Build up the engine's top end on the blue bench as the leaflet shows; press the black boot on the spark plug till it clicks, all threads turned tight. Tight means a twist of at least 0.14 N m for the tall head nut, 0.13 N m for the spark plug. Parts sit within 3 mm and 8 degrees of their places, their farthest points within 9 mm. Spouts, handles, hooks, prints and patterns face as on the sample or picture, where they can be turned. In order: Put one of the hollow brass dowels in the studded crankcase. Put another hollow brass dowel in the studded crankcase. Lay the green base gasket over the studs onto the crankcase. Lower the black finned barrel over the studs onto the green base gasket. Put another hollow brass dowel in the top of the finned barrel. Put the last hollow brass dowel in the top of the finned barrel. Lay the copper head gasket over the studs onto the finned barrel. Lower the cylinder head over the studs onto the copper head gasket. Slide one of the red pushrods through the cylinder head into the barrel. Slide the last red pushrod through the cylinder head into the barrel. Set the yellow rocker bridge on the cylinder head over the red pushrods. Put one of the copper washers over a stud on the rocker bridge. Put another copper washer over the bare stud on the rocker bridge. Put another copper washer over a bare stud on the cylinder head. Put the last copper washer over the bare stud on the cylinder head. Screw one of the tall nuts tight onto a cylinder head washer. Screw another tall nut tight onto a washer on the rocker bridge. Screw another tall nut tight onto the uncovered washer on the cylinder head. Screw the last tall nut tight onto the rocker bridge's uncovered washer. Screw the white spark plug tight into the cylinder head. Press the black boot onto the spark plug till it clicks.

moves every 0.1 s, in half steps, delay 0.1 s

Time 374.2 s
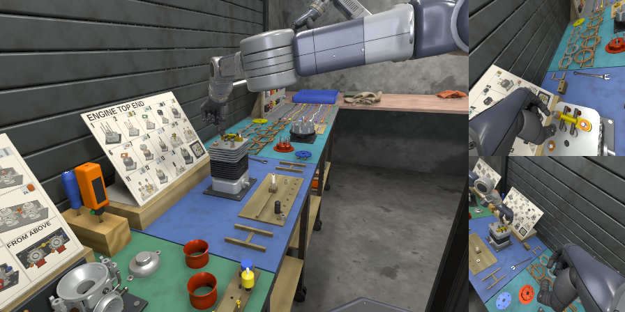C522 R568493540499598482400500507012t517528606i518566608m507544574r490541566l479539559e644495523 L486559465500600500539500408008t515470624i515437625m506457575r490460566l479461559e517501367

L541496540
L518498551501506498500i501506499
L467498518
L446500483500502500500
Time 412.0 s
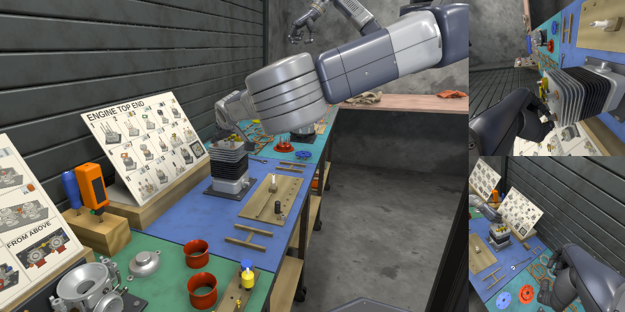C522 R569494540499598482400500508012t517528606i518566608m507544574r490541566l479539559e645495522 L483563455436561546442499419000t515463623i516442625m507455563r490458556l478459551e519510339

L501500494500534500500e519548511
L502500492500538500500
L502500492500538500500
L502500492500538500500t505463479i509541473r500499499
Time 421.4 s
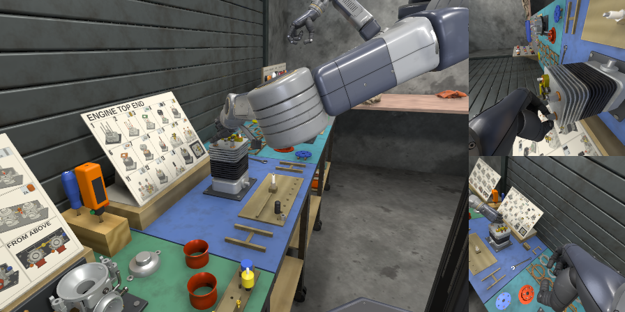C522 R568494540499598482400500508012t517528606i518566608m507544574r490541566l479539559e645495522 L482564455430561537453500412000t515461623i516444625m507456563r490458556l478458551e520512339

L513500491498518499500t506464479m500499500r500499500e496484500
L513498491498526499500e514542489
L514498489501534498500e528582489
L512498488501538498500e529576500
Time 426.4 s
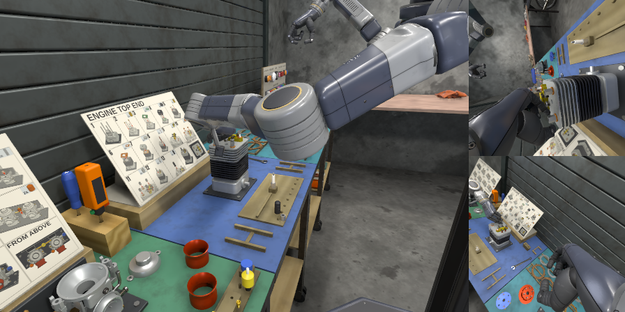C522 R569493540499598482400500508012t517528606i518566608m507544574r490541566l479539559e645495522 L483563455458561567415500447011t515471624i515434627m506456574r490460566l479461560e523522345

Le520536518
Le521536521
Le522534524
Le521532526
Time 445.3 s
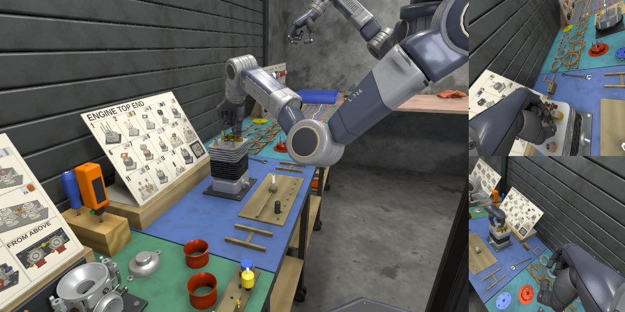C522 R568493540499598482400500507012t517528606i518566608m507544574r490541566l479539559e644495523 L500559459500600500533500406008t516470625i515437625m506457574r490460566l478461559e541541374

L544498534500504500500t499500500
L516500545i501507499
L466496519500502500500
L442498486i500501500
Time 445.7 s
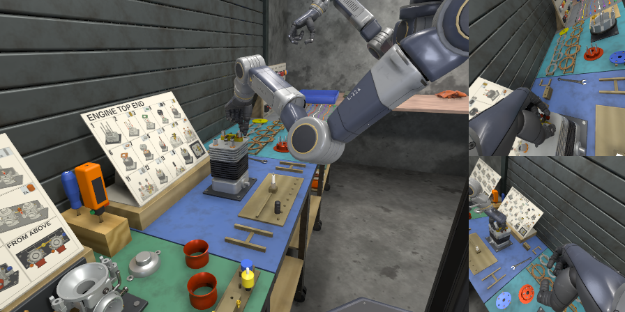C522 R569494541498598482400500508012t517528606i518566608m507544574r490541566l479539559e645495522 L505559467500600500530500405009t515470625i515436625m506457574r490460566l478461559e542541377

L458498458502502501500
L488500450502502501500t491495499
L536502475500504500500
L559500506t500499499
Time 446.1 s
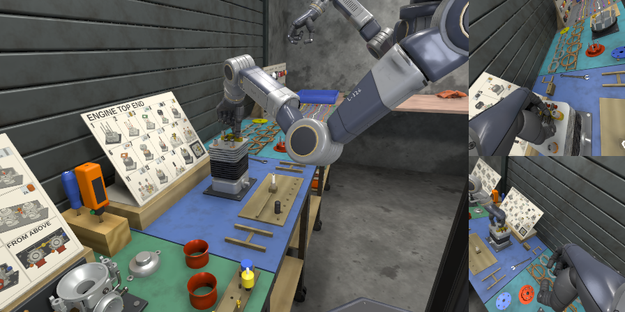C522 R568493540499598482400500507012t517528606i518566608m507544574r490541566l479539559e644495523 L500559460500600500529500404009t515470625i515436625m506457574r490460566l478461559e541541375

L544498534500504500500
L517500544t501500500i501507499
L466496519500502500500
L441498489500502500500i500501500
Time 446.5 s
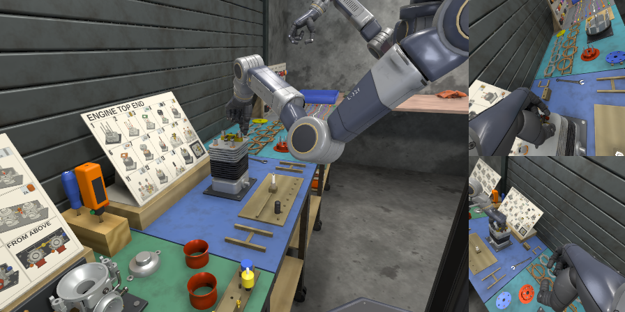C522 R569494541498598482400500508012t517528606i518566608m507544574r490541566l479539559e645495522 L505559467500600500527500404008t515470624i515437625m506457574r490460566l478461559e542541377

L456500472502502501500t497499500
L477500469502502501500
L495500482t493495499
Lt498499499
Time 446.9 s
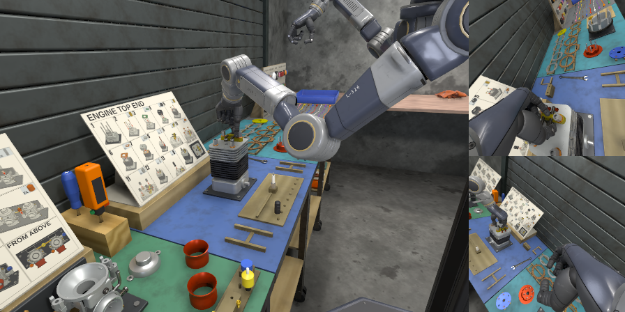C522 R568493540499598482400500507012t517528606i518566608m507544574r490541566l479539559e644495523 L498559462500600500525500403009t515470625i515437625m506457574r490460566l478461559e540539377

hold
Lt501501500
hold
hold
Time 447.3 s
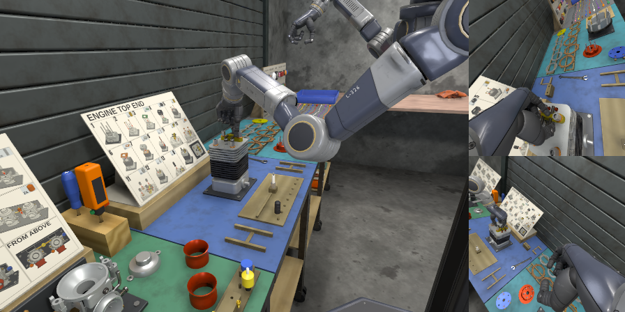C522 R569494540499598482400500508012t517528606i518566608m507544574r490541566l479539559e645495522 L499559462500600500525500403008t514470624i515437625m506457574r490460566l478461559e540539376

L498500495
hold
Li499500500
hold
hold
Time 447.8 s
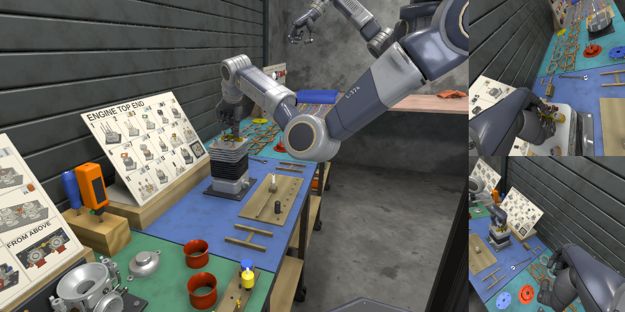C522 R569494540499598482400500508012t517528606i518566608m507544574r490541566l479539559e644495523 L499559462500600500525500403008t515470624i515437625m506457574r490460566l478461559e540539376

L504500497498502514500
L507502499495502529500e505508489
L510502498493502532500
L510502498493502532500i500499500
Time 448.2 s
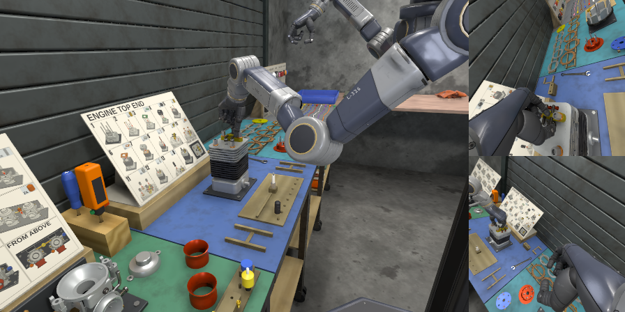C522 R569493540499598482400500508012t517528606i518566608m507544574r490541566l479539559e644495523 L499559462486599498524501403008t515470624i515437625m506457574r490460566l478461559e540540375

L509502500493502534500
L509504500493502534500
L509504500493502532500
L510502498493502532500
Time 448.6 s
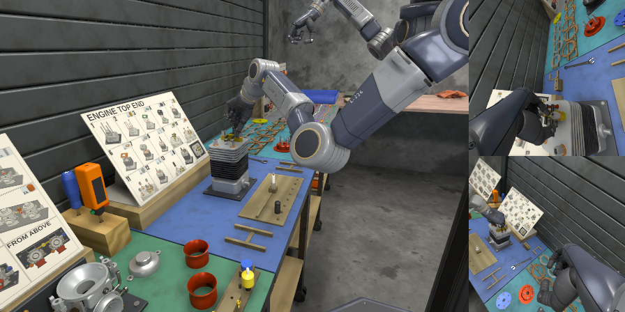C522 R569494540499598482400500508012t517528606i518566608m507544574r490541566l479539559e644495522 L500560462462592492522501402009t515470624i515436625m506457574r490460566l478461559e543543373

L510502498493502532500
L509502500493502532500
L509502500493502532500i499501500
L509502500493502532500i500501500
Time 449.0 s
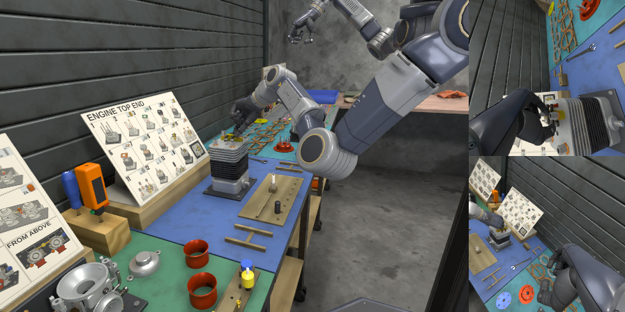C522 R569494540499598482400500508012t517528606i518566608m507544574r490541566l479539559e644495522 L500560463440579488520501402009t515470624i515436625m506457574r490460566l478461559e546546372

L509502500493502534500
L508504497493502534500
L508504497493502532500
L507504499493504532500
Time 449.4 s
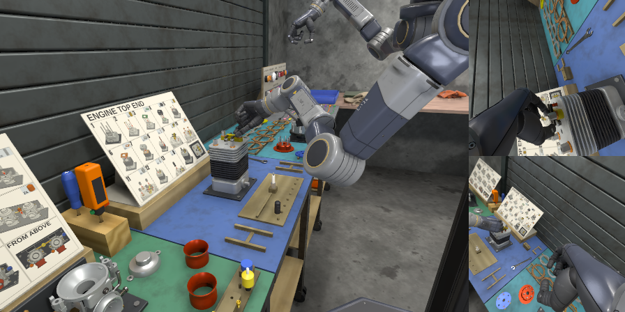C522 R569494540499598482400500508012t517528606i518566608m507544574r490541566l479539559e644495522 L501560463422561485519500402009t515470624i515437625m506457574r490460566l478461559e549549370

L513504500496510531500
L519504498498514528500
L512502497499510517500
L502502496
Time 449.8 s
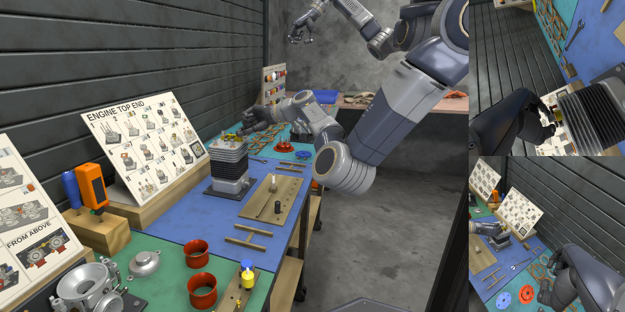C522 R569494540499598482400500508012t517528606i518566608m507544574r490541566l479539559e644495522 L504560463410542490511500401009t515470624i515437625m506457574r490460566l478461559e553552367

hold
hold
hold
L502498496
hold
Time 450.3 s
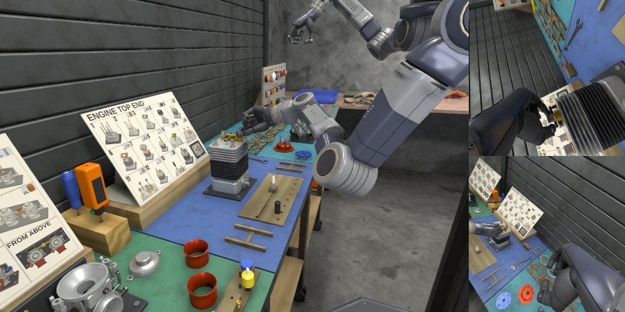C522 R569494540499598482400500508012t517528606i518566608m507544574r490541566l479539559e644495523 L504561463409541490511500401009t515470624i515437625m506457574r490460566l478461559e554553366

hold
L502498496
L504498497
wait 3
Lt500495500i500505500
hold
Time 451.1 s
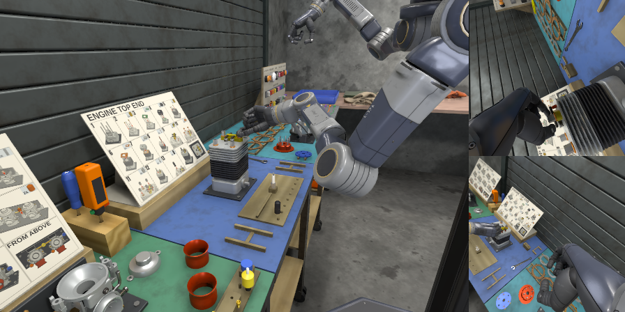C522 R569494540499598482400500508012t517528606i518566608m507544574r490541566l479539559e644495522 L504561463409541490511500401009t515470624i515437625m506457574r490460566l478461559e554553366

L501500498i500505500
Lt500496500i500501500
Lt501494498i501508498
Lt503477491i505523490m500500498r500500498l501499498
Lt505464481i508536479m500500497r500500497
Lt506460477i509540474m500500497l501499497
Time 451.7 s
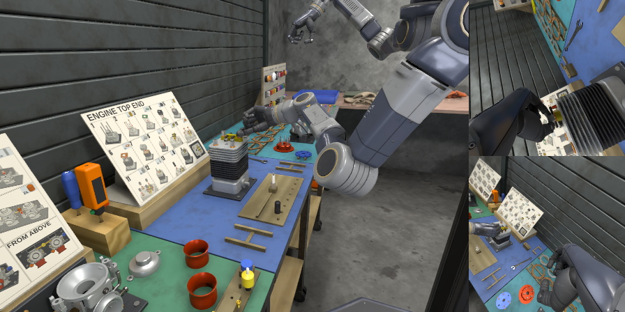C522 R569494540499598482400500508012t517528606i518566608m507544574r490541566l479539559e644495522 L504561463409541490511500401000t515464624i516442625m506456573r490460565l479461559e554553366

Lm500500497r500500497
Li509539475m500500497r500500497l500500498
Lm500500497l500500498
Lm500500497r500500497l500500498
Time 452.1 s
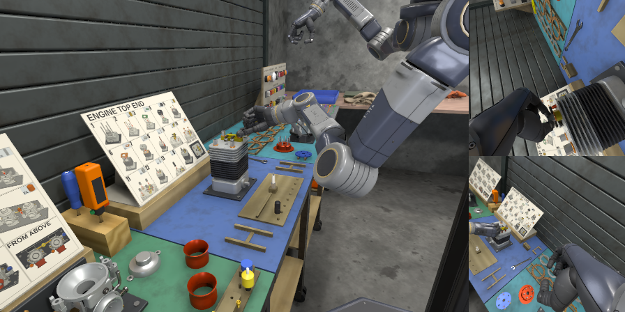C522 R569493540499598482400500508012t517528606i518566608m507544574r490541566l479539559e644495522 L504561463409541490511500401000t515463624i516442625m507456569r490460562l479460556e554553366

hold
L502500496500508500500m500500497r500499497l500499498
L501500494500522500500
L502500492500532500500e500508453
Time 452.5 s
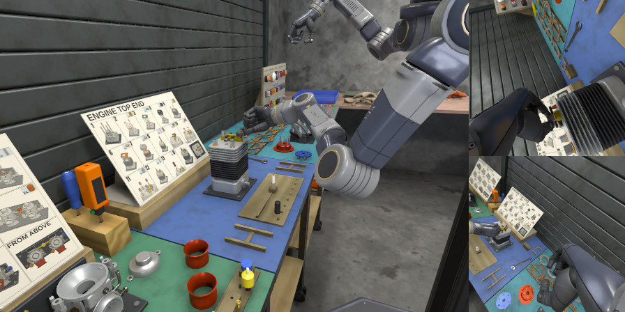C522 R569494540499598482400500508012t517528606i518566608m507544574r490541566l479539559e644495522 L504561463409541495506500400000t515463624i516442625m507456566r490459559l478459553e554553365

L502500492500536500500m500500497r500499498l500499498
L502500492500536500500
L503500493500534500500
L503498493500534500500m500499499r500499499
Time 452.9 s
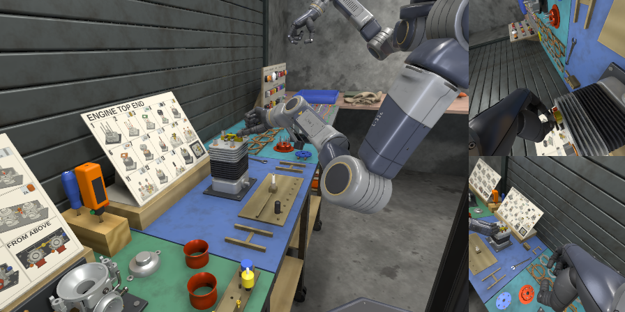C522 R568493540499598482400500508012t517528606i518566608m507544574r490541566l479539559e644495522 L504561463411541519479500402000t515463623i516442625m507456563r490458557l478458551e554554354

L503498493500536500500
L503498493500536500500
L505498494501536498500
L505498494501536498500
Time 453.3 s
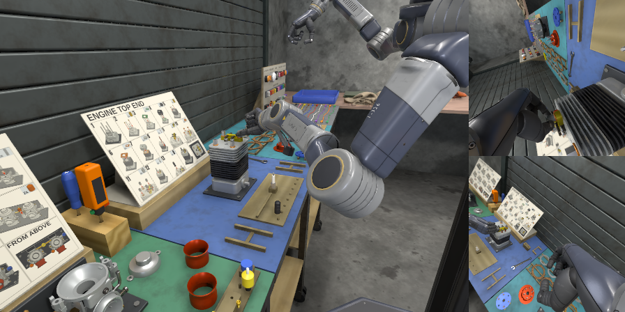C522 R568494540499598482400500508012t517528606i518566608m507544574r490541566l479539559e644495522 L504561463419540542454500411000t515463624i516442625m507455563r490458556l478458551e545548343

L506498492498536499500
L506500492498536499500
L506500492499536497500
L504500491499534497500
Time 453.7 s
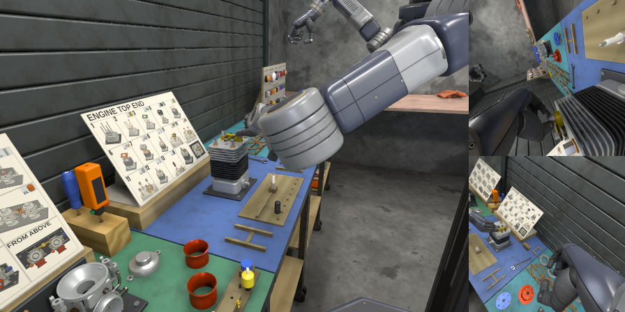C522 R568494540499598482400500508012t517528606i518566608m507544574r490541566l479539559e645495522 L504561462433540563432500427000t515463623i516442625m507455563r490458556l478458551e524522336

L502498492498534499500
L502498492498528499500
hold
L507498495500504500500
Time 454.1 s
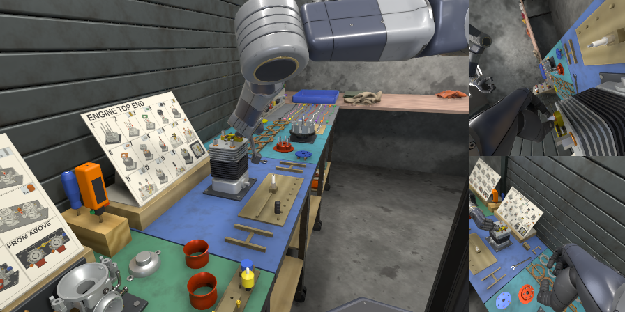C522 R569494541499598482400500508012t517528606i518566608m507544574r490541566l479539559e645496522 L503561462448541575418500443000t515462623i516442625m507455563r490458556l478458551e515493346

hold
hold
Lt502480492i504523490
L506498496t500501500i500501500
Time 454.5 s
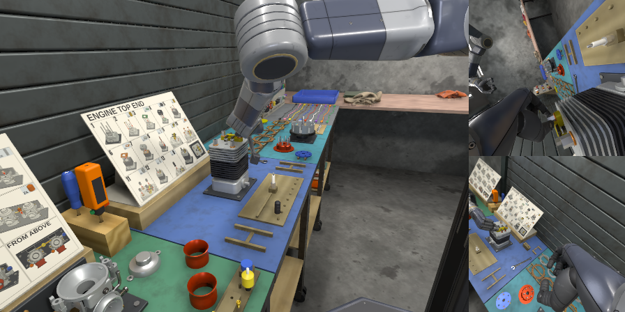C522 R568494540499598482400500508012t517528606i518566608m507544574r490541566l479539559e645495522 L503561462449541576417501444000t515462623i516442625m507455563r490458556l478458551e515493347

Lt500501500i499499500
L505498498t500502500i499497500
Lt500503499i499497499
L501496503t500506500i499496499m500500502r500501502l500501501
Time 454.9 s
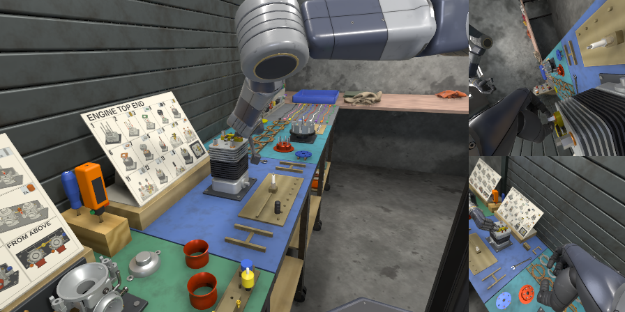C522 R569493540499598482400500507012t517528606i518566608m507544574r490541566l479539559e645495522 L504561462449541576417500444004t515465624i516438626m507455563r490458556l478458551e515493346

Lm500503504r500503503l500500503
Li500499500m500500505r500502506l500501504
Lt500501501m500502506r500501504
Lm499500507r500500503l501502505
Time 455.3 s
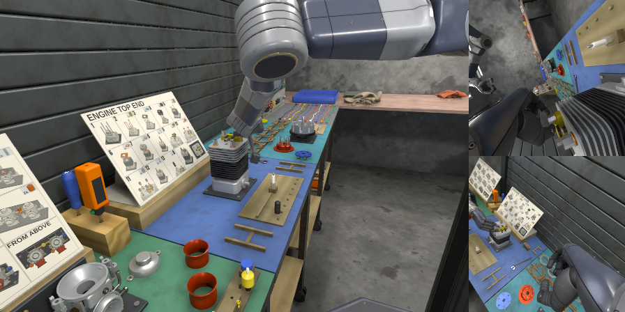C522 R569494540499598482400500508012t517528606i518566608m507544574r490541566l479539559e644495522 L503561462449541576417500444010t515470624i515435625m507457567r490460560l478459554e515492347

Lr500500502l501502503
Lm499499504r500500502l501501503
L501498498500498500500r500500502l500500502
L503498499500492500500r500500502
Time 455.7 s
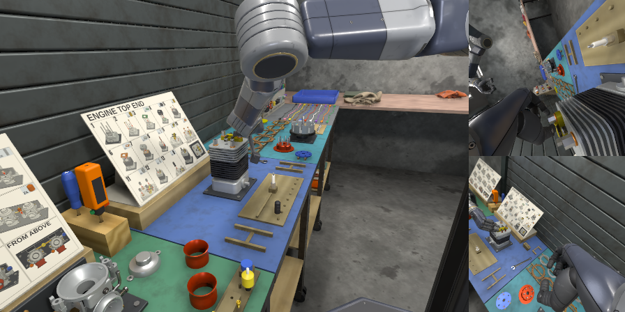C522 R569494540499598482400500508012t517528606i518566608m507544574r490541566l479539559e644495522 L503561462449541575417500444009t515470624i515436625m506457573r490460563l479461558e514492347

L505500498500484500500m500500501r500500502l500500501
L506502501500474500500
L508500502500468500500
L508498502502466501500
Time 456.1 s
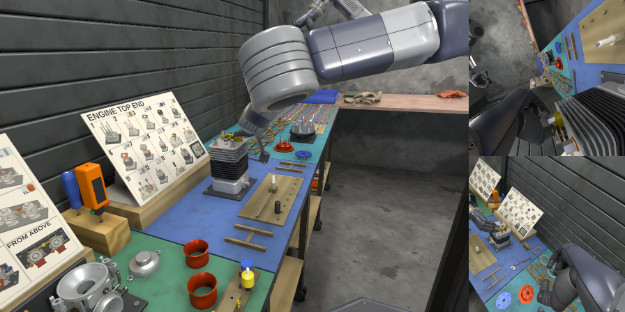C522 R569494540499598482400500508012t517528606i518566608m507544574r490541566l479539559e645495522 L504561463438541567427500432009t515470624i515436625m506457574r490460565l479461559e516503342

L504496502502466501500
L502498501500464500500
L504500502500464500500
L504500502500462500500e598590551
